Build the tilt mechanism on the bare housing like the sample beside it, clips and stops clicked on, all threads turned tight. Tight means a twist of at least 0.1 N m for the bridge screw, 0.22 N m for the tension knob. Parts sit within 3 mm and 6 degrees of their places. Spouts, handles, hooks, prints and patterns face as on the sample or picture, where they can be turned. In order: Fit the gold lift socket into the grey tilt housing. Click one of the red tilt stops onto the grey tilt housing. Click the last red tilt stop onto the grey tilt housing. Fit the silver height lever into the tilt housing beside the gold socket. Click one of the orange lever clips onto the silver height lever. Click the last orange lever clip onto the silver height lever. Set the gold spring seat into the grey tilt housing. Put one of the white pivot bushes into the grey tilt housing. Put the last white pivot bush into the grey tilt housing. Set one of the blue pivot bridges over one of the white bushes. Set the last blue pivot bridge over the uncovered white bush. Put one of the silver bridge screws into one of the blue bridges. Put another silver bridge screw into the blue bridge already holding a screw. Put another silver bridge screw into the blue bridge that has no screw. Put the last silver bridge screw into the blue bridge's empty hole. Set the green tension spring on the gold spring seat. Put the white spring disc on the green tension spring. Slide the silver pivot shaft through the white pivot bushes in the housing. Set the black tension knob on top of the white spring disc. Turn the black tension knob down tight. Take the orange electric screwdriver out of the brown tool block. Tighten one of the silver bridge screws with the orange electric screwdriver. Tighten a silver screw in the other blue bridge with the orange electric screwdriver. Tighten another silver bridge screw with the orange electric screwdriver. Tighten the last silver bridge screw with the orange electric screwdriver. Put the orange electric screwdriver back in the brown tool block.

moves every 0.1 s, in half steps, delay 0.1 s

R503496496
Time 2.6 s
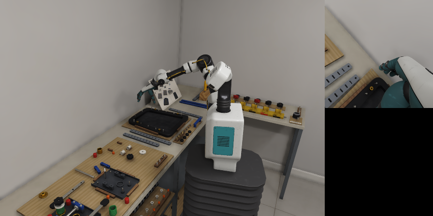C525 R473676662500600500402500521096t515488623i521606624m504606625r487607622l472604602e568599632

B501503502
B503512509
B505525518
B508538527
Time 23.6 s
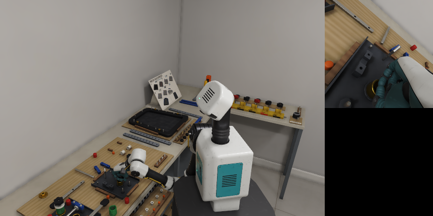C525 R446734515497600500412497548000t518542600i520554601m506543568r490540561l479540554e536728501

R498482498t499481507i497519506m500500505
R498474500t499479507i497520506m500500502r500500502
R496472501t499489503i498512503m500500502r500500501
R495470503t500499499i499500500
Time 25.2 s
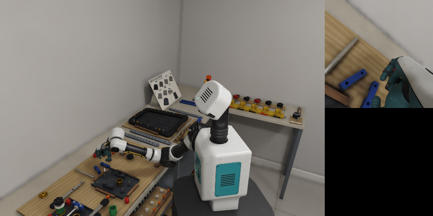C525 R414727556501600500412501548020t516522607i517572608m506543574r490540566l479539559e510708539

R428508590
R436514579
R449518564
R468522539
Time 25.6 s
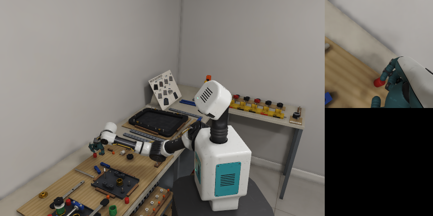C525 R402729572500600499412501548020t516522607i517572608m506543574r490540566l479539559e497698538

R482518517
hold
R498500498502500500500
hold
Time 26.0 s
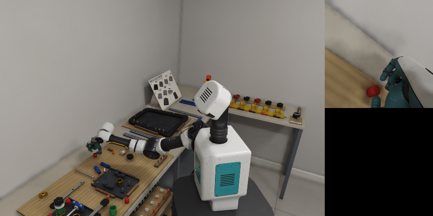C525 R395733579500600500412500548020t516522607i517572608m506543574r490540566l479539559e491693536

hold
R505504497t501504500i501495500
R505512497
R505516497i501495500
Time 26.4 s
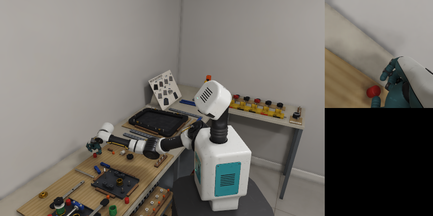C525 R395734579500600500412500548019t517523607i517571608m506543574r490540566l479539559e490693536

R504514499t500502500i500495500
R504508499t500502500i500495500
Rt500502500i500495500
Rt500503500i500495500
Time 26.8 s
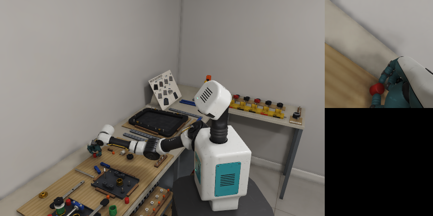C525 R396737580500600500412500548012t517527607i518564608m506543574r490540566l479539559e491694536

R503496496t500503498i501496498
Rt502514493i503487492m500500497r500501498l500501498
Rt503523487i505480485r500500497l501500497
Rt503525486i505477483m500500497r500500497l501500497
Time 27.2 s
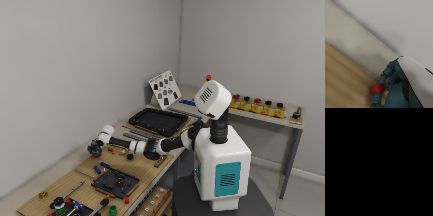C525 R396738579500600500412500548008t517529606i518561608m507543574r490540565l479539559e491694536

R502494498t502526485i505475482m500500497r500500497l501501498
R505486495500498500500t503526484m500500497r500500497l501500498
R510478488500496500500m500500497r500500497l500500498
R524470472500486500500i506474481m500500497r500500497l500500498
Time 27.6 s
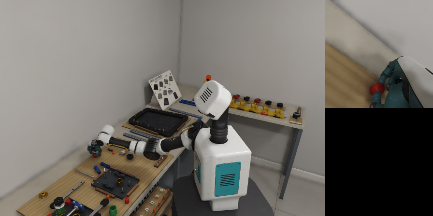C525 R396737579500600500412500547008t518530607i518562608m507543570r490540561l479540556e491694536

R540468453500478500500
R558472432500472500500m500500497r500501497l500501498
R571478416500472500500
R577484409500470500500m500500497l500501498
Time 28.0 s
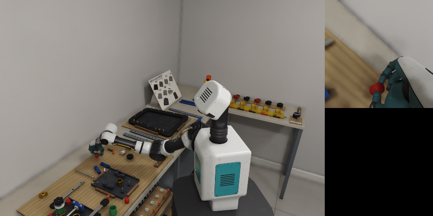C525 R402732571500600500407500536007t518531607i518562609m507544566r491540559l479540553e501700541

R575486406498468500500m500501498r499501499
R575488408498468500500
R573490408498470500500
R567496417498472500500t502525484m500501499r500502499l500501499
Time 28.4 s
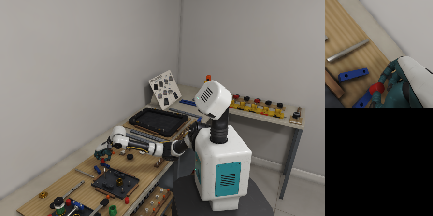C525 R416730554499600501401499517008t518531607i518562609m507544563r490541557l478541551e517705548

R556502429498474498500
R537508454498480498500
R522512472498486500500
R508508489
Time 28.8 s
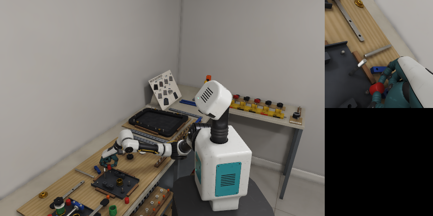C525 R427731541500600501400500500008t518531607i518562609m507545562r490543556l478542550e527706551

hold
hold
hold
R500500498500498498500
R500504500
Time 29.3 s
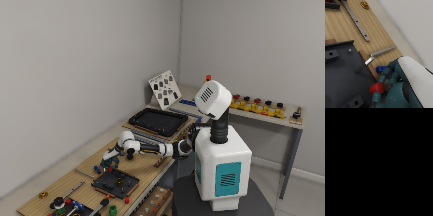C525 R428732540500600500400500497008t518531607i518562609m507545562r490543556l478542550e529706552

R500506500
R500506500
R500506498
R500506498
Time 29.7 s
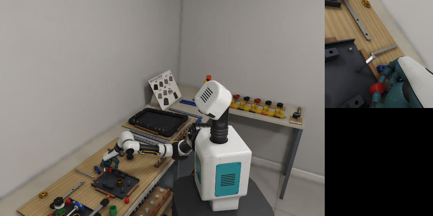C525 R427734540501600500400501497008t518531607i518562609m507545562r490543556l478542550e528707551

R502506498
R502504498
R502502498
hold
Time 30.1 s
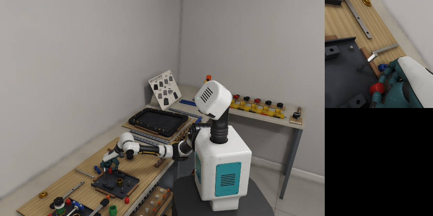C525 R427735540501600500400501497008t518531607i518562609m507545562r490543556l478542550e529707550

hold
hold
R500506498
R500514498
R502524498
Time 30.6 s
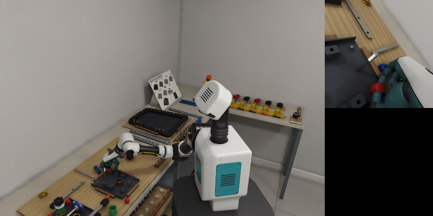C525 R427736540500600500400500496008t518531607i518562609m507545562r490543556l478542550e529708550

R502532498
R502540498
R500544498
R500544500
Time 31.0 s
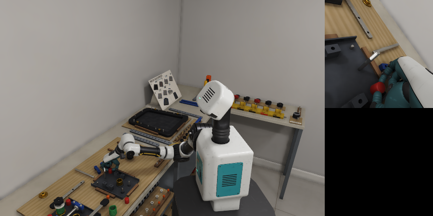C525 R428736540498600501400498496008t518531605i518563607m507545562r490543556l478542550e529709549

Ri506473484
R500530500
R500516500
R500504500
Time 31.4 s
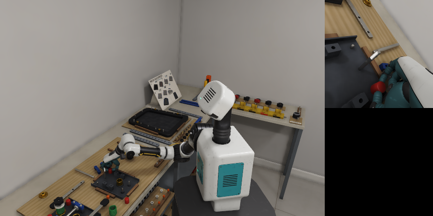C525 R428737540498600500400498496009t518531605i518564606m507545562r490543556l478542550e529709549

R500494498
R500492498
hold
hold
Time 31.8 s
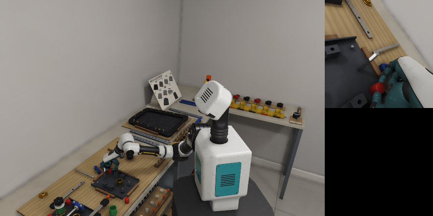C525 R427736540500600500400500496008t517531607i518562608m507545562r490543556l478542550e529708550

Rt503526483i506474482
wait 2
Rt502520488i504479487
Rt501507497i502492497
Rt500499500i500501500
Rt499497500i499503500
Rt499494501i498505500
Rt499490499i498510499m500499505r500498504l500498504
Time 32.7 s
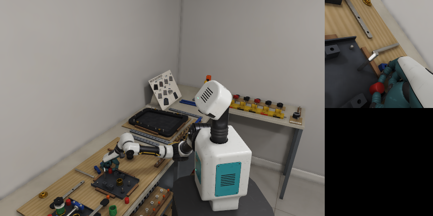C525 R428736540500600500400500497010t518529607i518564609m507545562r490543556l478542550e529708550

Rt500494499i499507499m500498507r500499504l500499503
Rm500499508r500498507l501498506
R500494498t500501500m500500506r500500504l501499502
R500484498i500499500m500500505r500500503l500500502
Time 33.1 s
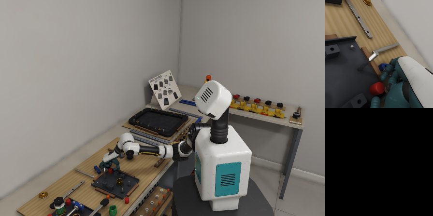C525 R428736540501600500400501497022t517521607i517572608m507543569r490541560l478540554e529708550

R503468496r500500502l500500502
R506440489r500500502
R513418476500498502500r500500502
R521422463500488500500r500500502l500500502
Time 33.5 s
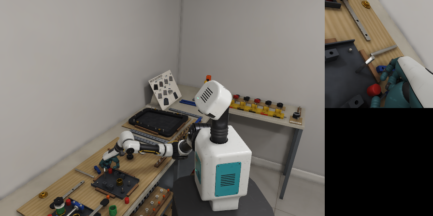C525 R428731539501600500400501497020t517522607i517571608m507543574r490541564l478540557e528706552

R527442452500476500500r500499501
R531466443500464500500r500499501
R537480436500458500500
R540494428500456500500
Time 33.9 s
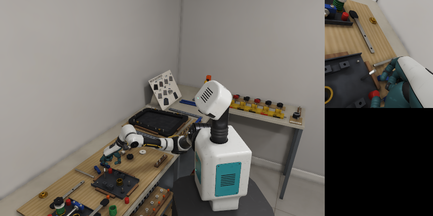C525 R432719531500600500401500483020t517522607i517571608m507543574r490540566l478540559e528700557

R544500421498458500500
R544506417498456500500
R544504417500456500500
R544506417500456500500
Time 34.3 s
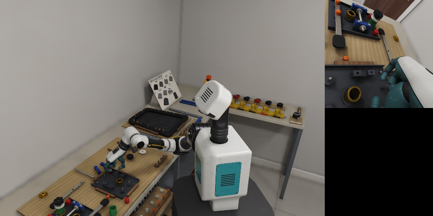C525 R440719517500600500410500456020t517522607i517571608m507543574r490540566l478540559e530703556

R545504415500458500500
R545506415500458498500
R547508415500458498500
R544516421498456500500
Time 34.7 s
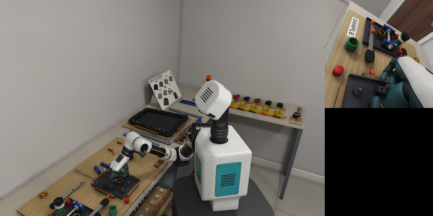C525 R449721502500600500427500432020t517522607i517571608m507543574r490540566l478540559e529714542

R538524428498458500500
R532538441500466500500
R525546454500476500500
R517544473500486498500
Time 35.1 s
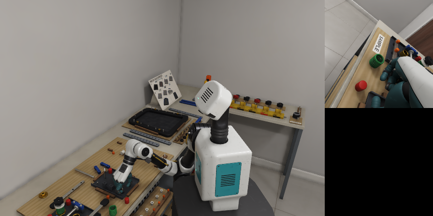C525 R456724489500600500446499416020t517522607i517571608m507543574r490540566l478540559e530723522

R509536485
R503520494
hold
hold
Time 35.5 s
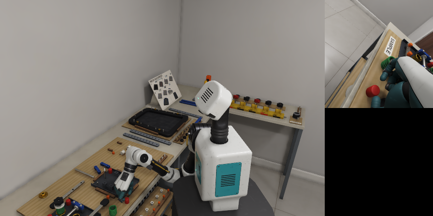C525 R459733484500600500453500412020t517522607i517571608m507543574r490540566l478540559e534726514

hold
R502506498t501505500i501495500
R502514498
R502518498i500495500
R500516498500502502500i500495500
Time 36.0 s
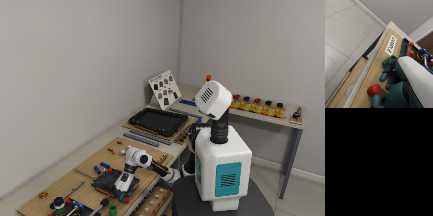C525 R459735484501600500453500412015t517526607i517568608m507543574r490540566l478540559e535726513

R500510498t500501499i501495500
Rt500502499i501495500
Rt500503500i501495500
Rt500504499i500496498
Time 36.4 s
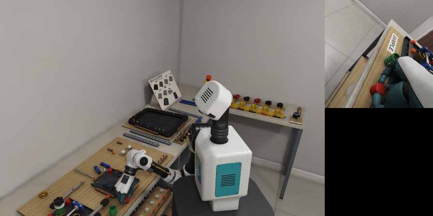C525 R459737484500600499452499412010t518528606i518562608m507543574r490540566l478540559e537727513

Rt501514494i502487492m500500497r500500497l501500498
Rt502523487i504479485
Rt503525485i506477483m500500497r500500497l501501497
Ri506476484m500500497r500500497
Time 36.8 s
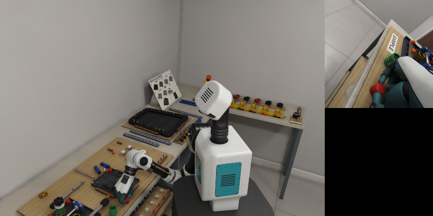C525 R459737484500600500452499412008t518530606i518562608m507544572r490540564l479540558e537727513

R500486500t502521489i504479487m500500497r500500497l501500498
R498474502t501517492i504482490m500500497r500500497l500500498
R484462509502508500500t500512494i503486492m500500497r500500497l500500498
R472456519502518500500m500500497l500500498
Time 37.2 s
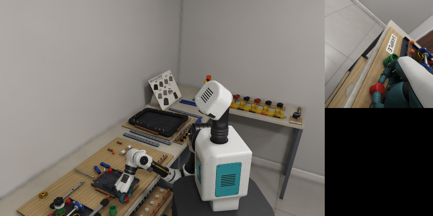C525 R458735485500600500452499412008t518530607i518562609m507544568r490540561l479540555e535726514

R456460530500528500500m500500497r500501497l500501498
R444468538500534500500
R434480546500538500500m500501498l500501498
R429486552500540500500
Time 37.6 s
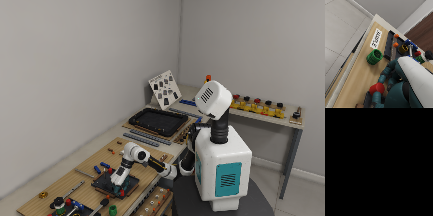C525 R451728490500600500439500421008t518530607i519562609m507544565r490541557l479541553e528724520

R427490551500542500500m500501498r499501499
R429492550500540502500t501515493i503483490
R429492550502540502500t501517491i503481488r499501499
R429494552502540500500t502520489i505479486r500502499
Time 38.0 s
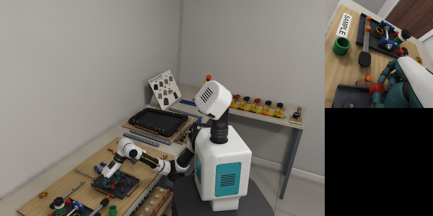C525 R436727500500600499420500440008t518530607i518562609m507545563r490542556l478542551e521720524

R427496551502540500500t502523487i505477484
R427502551502540500500t503525485i506475482
R437510543502540502500t503526484i506474480
R453516534502536502500
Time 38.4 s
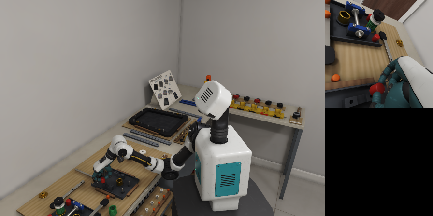C525 R422727511501600500407501463008t518530607i518562609m507545562r490543556l478542551e513717523

R472522521502524502500
R486522510
R495514503t502524485i505475481
Rt502520488i505478485m500501499r500501499l500501499
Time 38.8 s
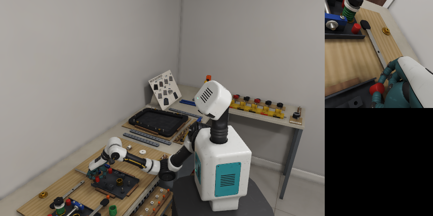C525 R415731516500600500402500480008t518531607i518562609m507545562r490543556l478542551e510717520

Rt501516492i503482489m500501498r500501498l500501498
Rt501512494i503485491m500501499l500501499
Rr499500500
R503500496m500499501l500499501
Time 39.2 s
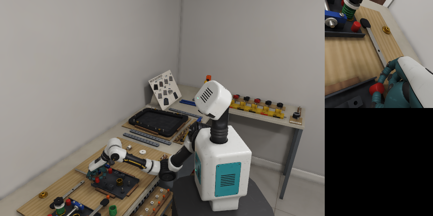C525 R415732516500600500402500480009t518530607i520562609m507546561r490544554l478543550e510717520

R500504498
R500508498
R500510498t502513493i499484490m500500501r500500501
R502496498t502515492i499482489
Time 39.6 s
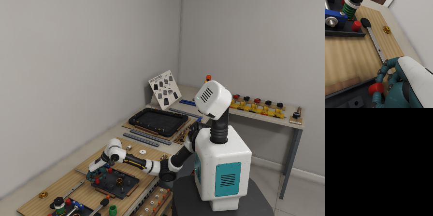C525 R414733516499600500402499480008t518531607i523562609m507545562r489544555l477542550e510717520

Rt503517491i502480487
Rt501518491i504481488
hold
hold
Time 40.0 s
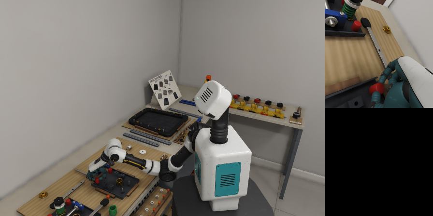C525 R414733516500600500402500480008t519530607i518562609m507545563r489544556l477542551e510717520

hold
hold
hold
R504498499498500498500t501515492i503483489r500500499
